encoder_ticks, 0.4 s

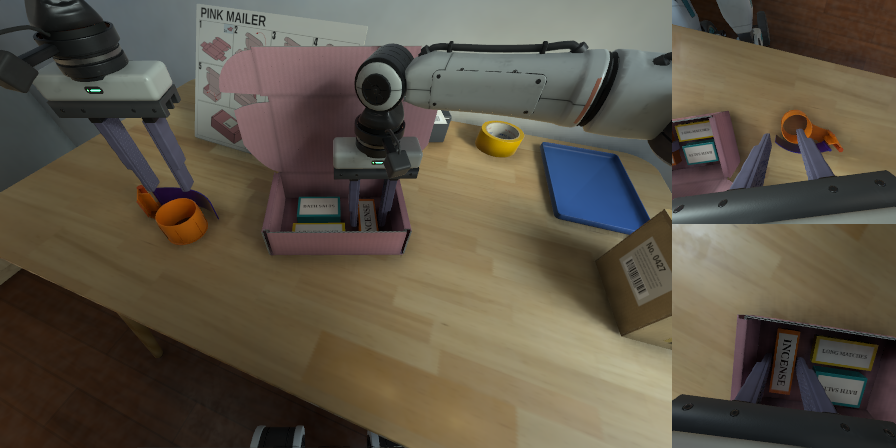R joints 97 18 -100 84 97 -83 64, 498 -61 24, 1 0 -100, -1 100 0, 43. L joints 128 45 -123 95 115 -84 41, 476 265 136, 0 0 -100, 0 100 0, 44. Torso joints 209. Base. Head 0 50. Camera 147 0 424, 64 0 -77, 0 -100 0
3151,2255,909,2998,3153,1104,2772,43,3503,2561,652,3131,3360,1090,2519,44,209,0,0,2048,2049,2617

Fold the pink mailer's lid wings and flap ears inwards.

3231,2264,951,2986,3218,1025,2748,43,3500,2559,656,3127,3360,1087,2500,44,209,0,0,2048,2049,2617
